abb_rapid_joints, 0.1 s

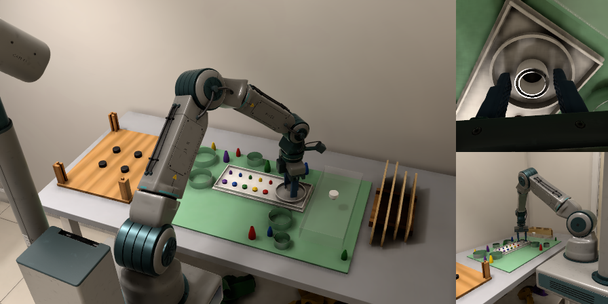R joints -4 47 -31 93 30 48 12, 592 -161 41, 0 0 -100, -78 -62 0, 48. Torso joints 529. Base. Camera -516 -505 1026, 72 36 -59, 42 -90 -4
MoveAbsJ [-4.2,47.3,-30.9,93.2,30.3,48.3,12.3], vmax, fine, tool0;
g_MoveTo 47.7;
Set_torso [529.5];
Set_base [0.0,0.0,0.0];

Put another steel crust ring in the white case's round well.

MoveAbsJ [-4.6,46.4,-31.4,93.2,29.8,49.2,12.7], vmax, fine, tool0;
